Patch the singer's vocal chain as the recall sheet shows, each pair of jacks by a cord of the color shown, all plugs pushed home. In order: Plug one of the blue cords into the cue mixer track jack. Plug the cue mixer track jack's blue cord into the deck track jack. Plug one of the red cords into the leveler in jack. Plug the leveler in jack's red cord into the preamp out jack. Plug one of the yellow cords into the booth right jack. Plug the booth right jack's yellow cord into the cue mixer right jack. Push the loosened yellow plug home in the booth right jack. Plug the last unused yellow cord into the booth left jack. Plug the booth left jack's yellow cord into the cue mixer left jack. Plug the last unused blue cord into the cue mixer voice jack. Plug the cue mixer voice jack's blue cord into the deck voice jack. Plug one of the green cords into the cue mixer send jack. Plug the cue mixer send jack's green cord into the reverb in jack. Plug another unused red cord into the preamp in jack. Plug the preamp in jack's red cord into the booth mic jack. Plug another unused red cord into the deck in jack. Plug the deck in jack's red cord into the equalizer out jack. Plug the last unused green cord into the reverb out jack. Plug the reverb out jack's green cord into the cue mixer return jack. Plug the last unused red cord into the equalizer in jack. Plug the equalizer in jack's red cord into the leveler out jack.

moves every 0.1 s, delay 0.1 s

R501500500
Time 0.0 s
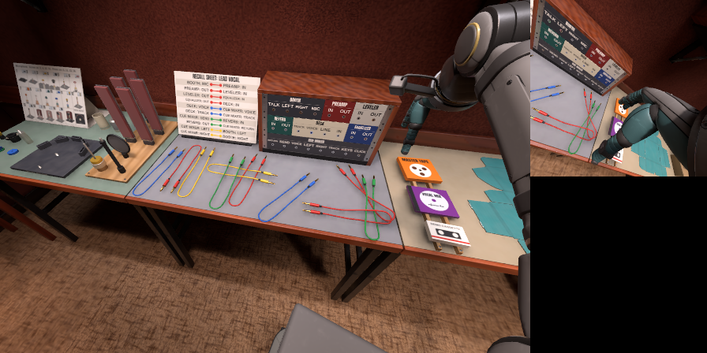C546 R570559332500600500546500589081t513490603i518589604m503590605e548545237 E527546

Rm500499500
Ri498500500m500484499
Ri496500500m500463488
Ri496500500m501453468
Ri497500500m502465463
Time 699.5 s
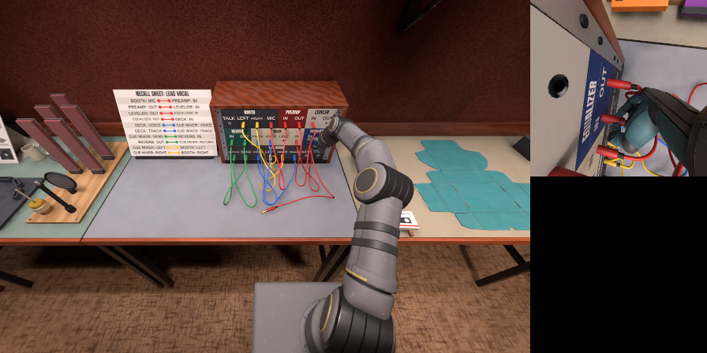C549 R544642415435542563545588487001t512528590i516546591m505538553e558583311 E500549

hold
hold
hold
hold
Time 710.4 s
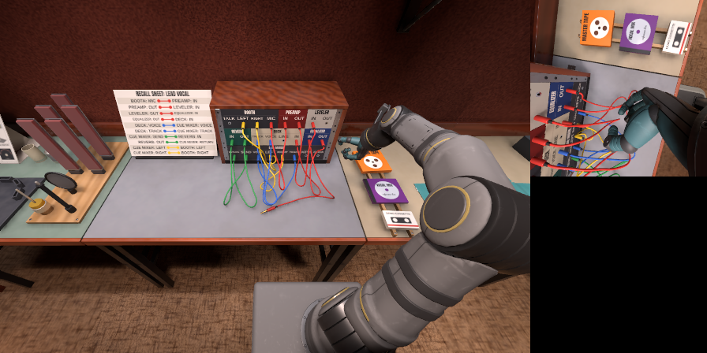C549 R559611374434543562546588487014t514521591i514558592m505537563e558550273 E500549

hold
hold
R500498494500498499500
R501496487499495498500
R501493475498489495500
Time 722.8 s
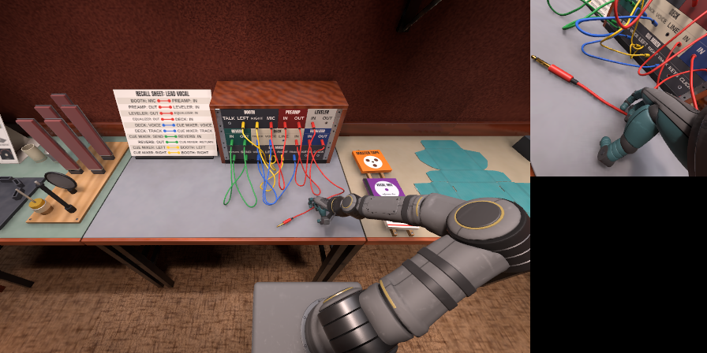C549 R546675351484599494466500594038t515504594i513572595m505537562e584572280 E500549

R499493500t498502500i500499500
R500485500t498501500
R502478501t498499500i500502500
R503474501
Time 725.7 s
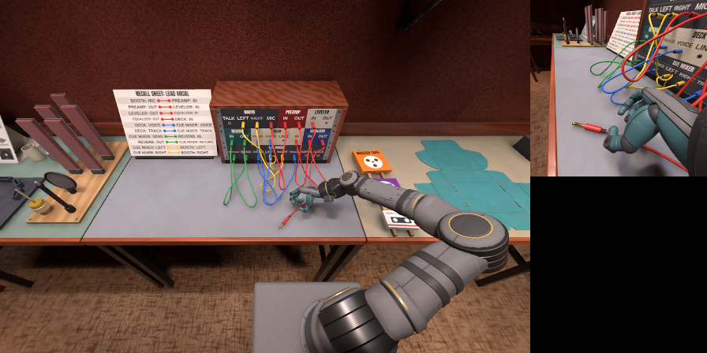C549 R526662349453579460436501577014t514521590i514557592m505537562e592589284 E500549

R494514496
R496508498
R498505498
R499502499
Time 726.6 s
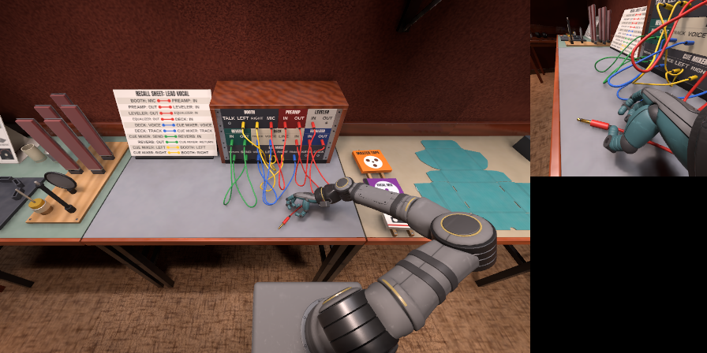C549 R523668347453578459435501576014t514521590i514557591m505537562e592593287 E500549

R489512490500503501500
R488515490
R490517491501502501500
R493515495
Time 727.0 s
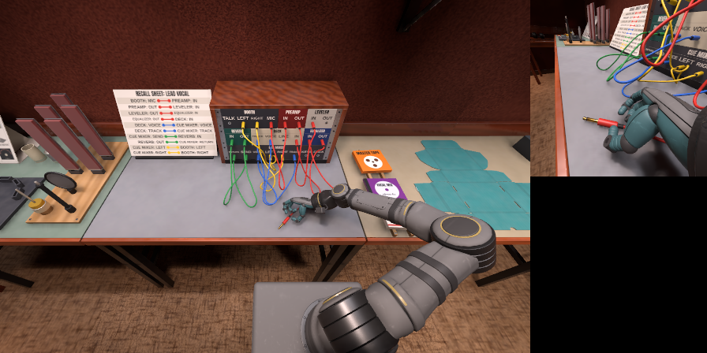C549 R520672344451577460437501578014t514521590i514557591m505537562e593595286 E500549

R496513497
R499509499
R499506499
R500503500
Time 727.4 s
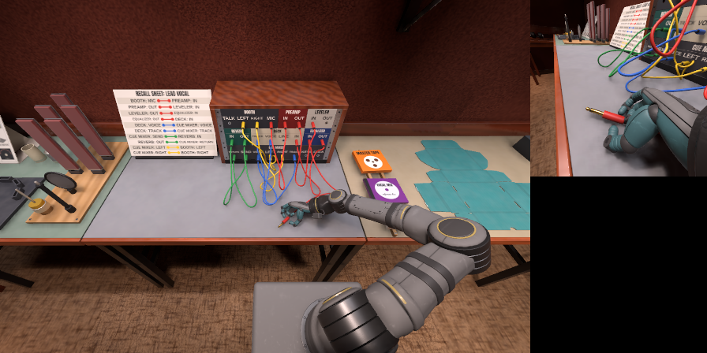C549 R518676343450577461438499578014t514521590i514557591m505537562e593598287 E500549

hold
Rm500500501
hold
hold
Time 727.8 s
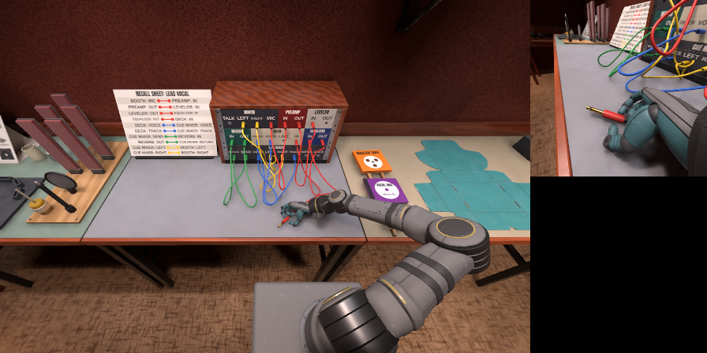C549 R518676343450578461438499578014t515521590i514557591m505537562e593598287 E500549

hold
Rt499500501
hold
Rt499501501
Rt500505500i500496500
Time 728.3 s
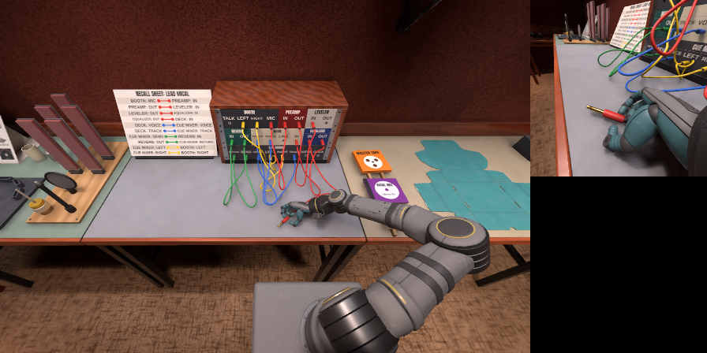C549 R518676343450578461438499578013t515521590i514557591m505537562e593598287 E500549

hold
Ri501495500
Ri500496500
Ri500496500
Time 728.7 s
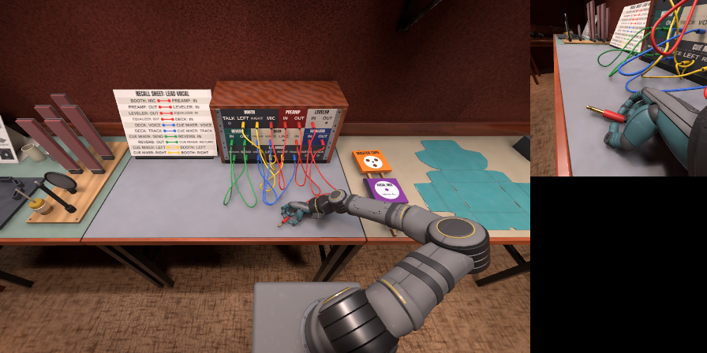C549 R518676343450578461438499578007t515525590i515553591m505536562e593598287 E500549

Rt500502500i500501500
Rt500503500
hold
Rt499503501
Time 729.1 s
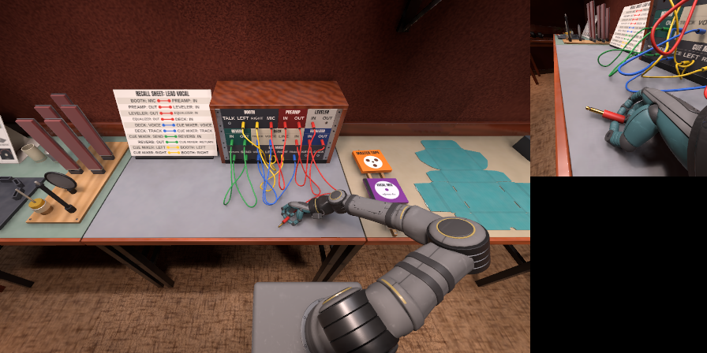C549 R518676343450578461438499578005t516528590i515553591m505536562e593598287 E500549

hold
Rt499503500
Rt499503500
hold
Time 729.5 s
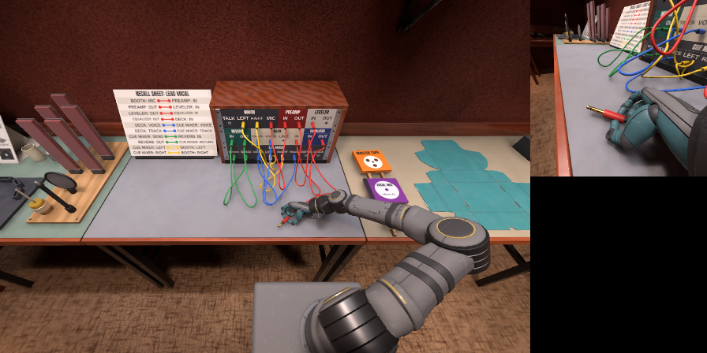C549 R518676343450578461438499578003t516530591i515554591m505536562e593598287 E500549

Rt499500499i500498500
Rt500504497i501494498m500500498
Rt500508495i501490496m500500497
Rt500509495
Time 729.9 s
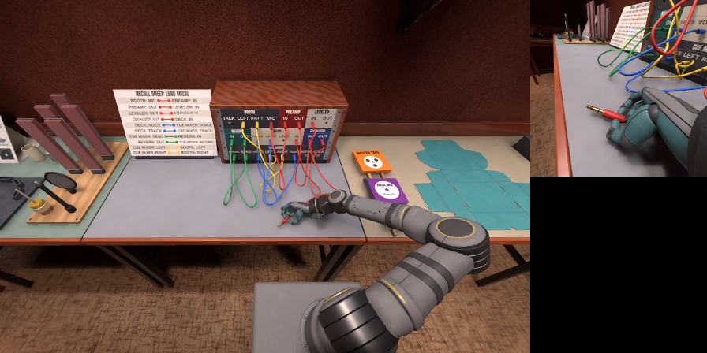C549 R518676343450578461438499578001t516531590i515552591m505537561e593598287 E500549

Ri501491496m500500497
hold
Rm500500497
Rt501509496
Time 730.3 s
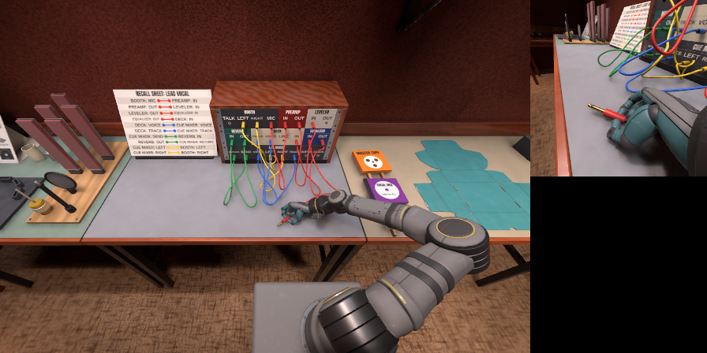C549 R518676343450578461438499578000t515531589i515551590m505537558e593598287 E500549

hold
Rm500500498
hold
hold
Ri502491496m500500498
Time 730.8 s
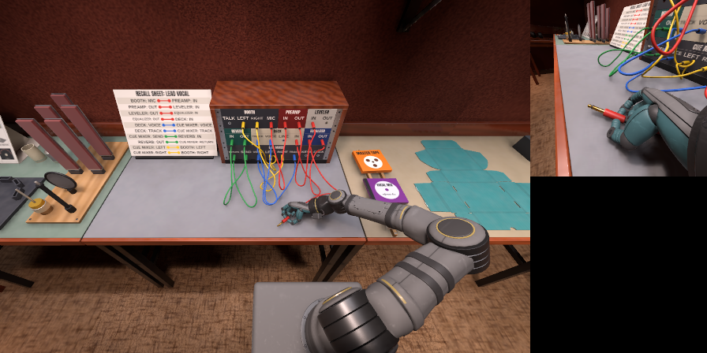C549 R518676343450578461438499578000t516532589i515551590m505537555e593598287 E500549

hold
hold
R501497500
R501492501
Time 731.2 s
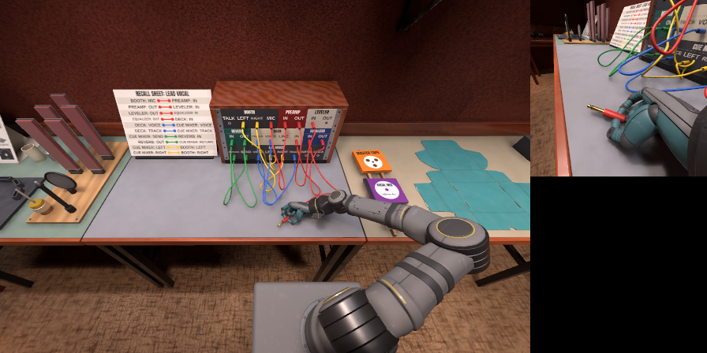C549 R518676343450578461438499578000t516532589i516551590m505537554e593598287 E500549

R503484502499501499500t500508497i501493497m500501499
R505476504499503499500t500504498i500495498
R509465507498510497500t500503499i500496499
R513457510497517495500
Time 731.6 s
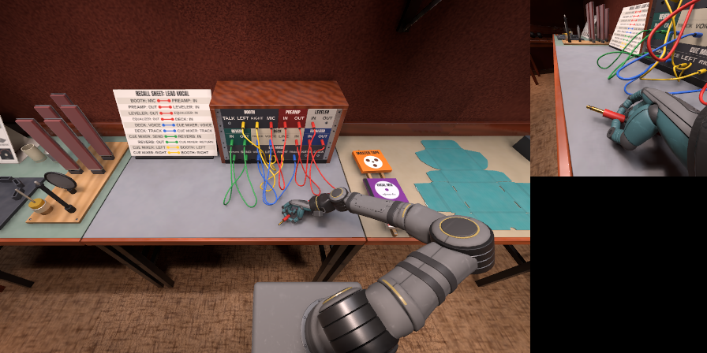C549 R519672344450578461439500579000t515531590i516551591m505538553e593595286 E500549

R515452511495524493500
R516453511494527493500
R515457510493528493500t500506497i500495497
R515461509493528493500i501494497
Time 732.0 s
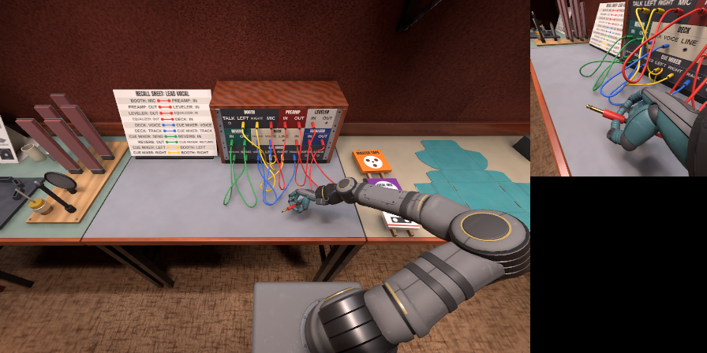C549 R523658347448579469458507590002t515531590i515551591m505538553e589578279 E500549

R514463509492529494500t500508496i501493496
R514464509492529495500t501506497i501494497
R513466509491529496500t501504498i501496498
R513467509491529496500i501496499
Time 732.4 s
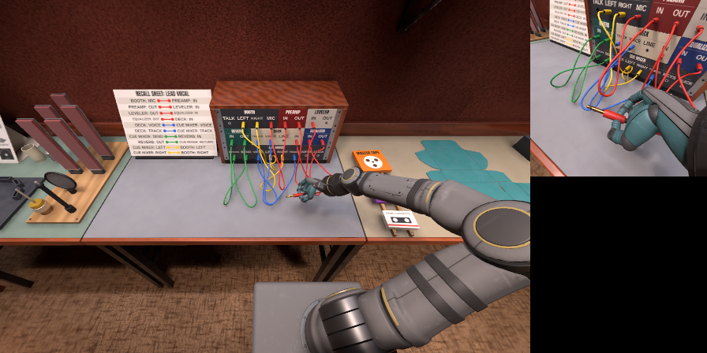C549 R528645351445581480490517598001t514531590i515551591m505538553e578561272 E500549

R513469510491529497500
R514471512491528497500
R515473515490528498500
R515475518490528499500
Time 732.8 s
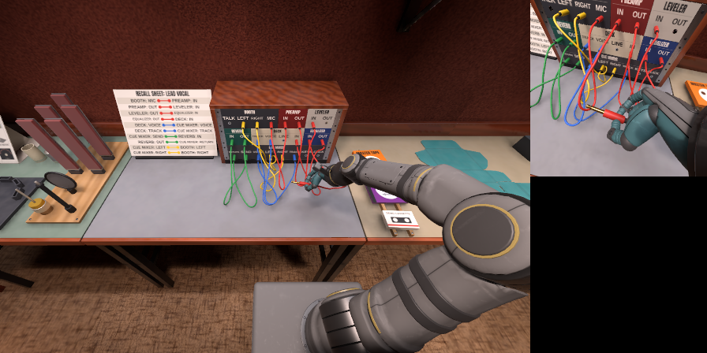C549 R533635354443582490523527594002t515531590i515551592m505538553e560549267 E500549

R516477521490529500500
R517480523490529501500
R518484525490529502500
R518488527491529503500
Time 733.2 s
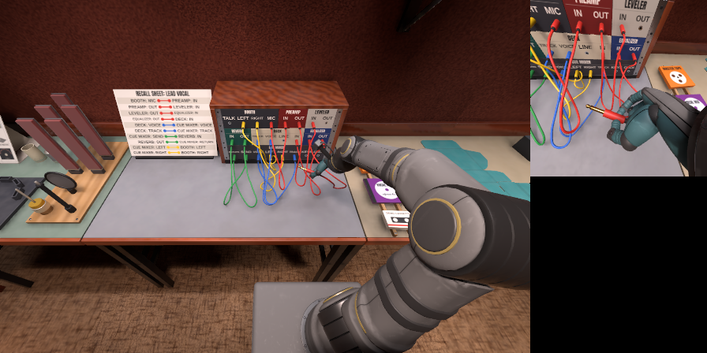C549 R538627360442581499550537578002t515531590i515551592m505538553e550547268 E500549

R518491529491530503500i501495497
R518493530491530504500t501506498i501494497
R518494532492530505500t501507497i501493496
R519494533492529505500t501508496i501492496
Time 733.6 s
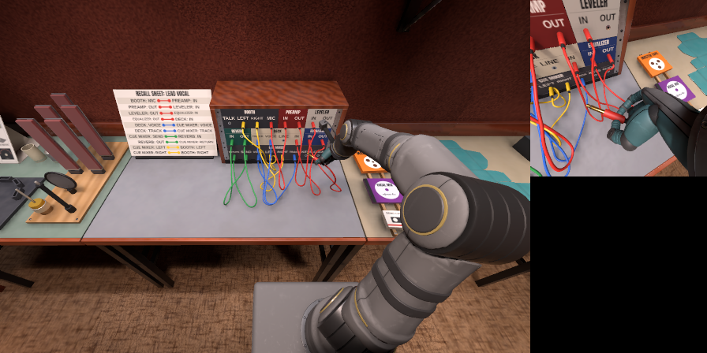C549 R543623370440580510571546554001t515531590i516551591m505538553e552549275 E500549

R520494535493529506500t501508496i501491496
R521493537493529507500t501509495i501490495
R522493541494529508500
R522493544495528508500e509532542
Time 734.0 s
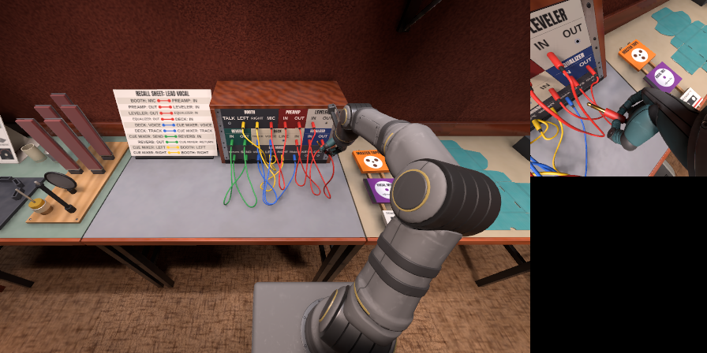C549 R550621381440577522580555524000t515532589i515551591m505538553e555554285 E500549

R520495547496524506500t501509496
R517498546498519505500
R509502539
R502504530500505501500
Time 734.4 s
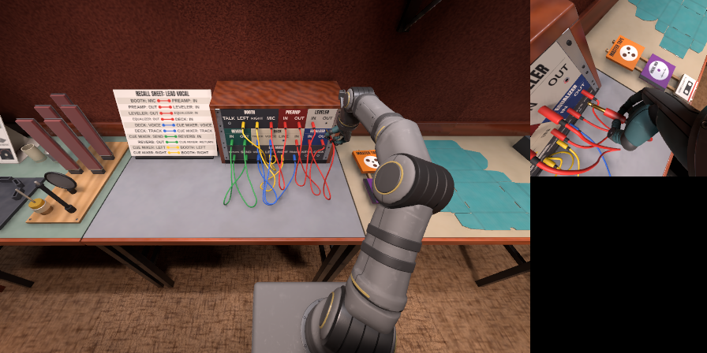C549 R556620396442574535578562498000t515532589i515551591m505538553e557566299 E500549

R499503520
R499501514
R500500509t501506498i501494497
Rt501503499i501496498
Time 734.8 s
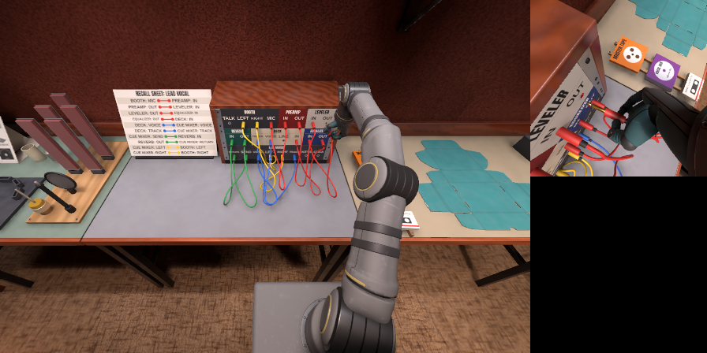C549 R557621404443574537578563494000t515532589i515551591m505538553e555576308 E500549

R500500502
R500499501
hold
hold
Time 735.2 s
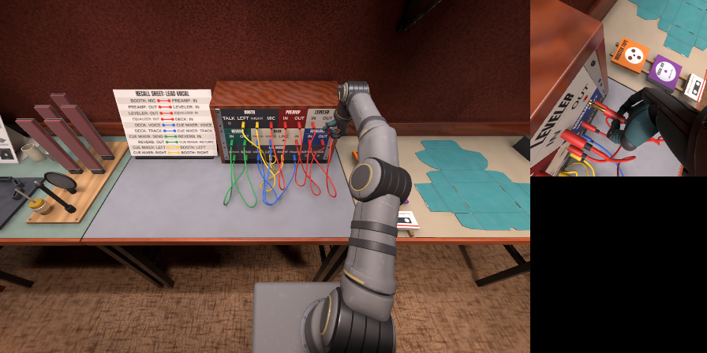C549 R557621406443574537578563495001t515531590i515551591m505538553e554578309 E500549

hold
R500500500501503500500
R500500500502505500500
R499500501502507500500
R499500501502507501500
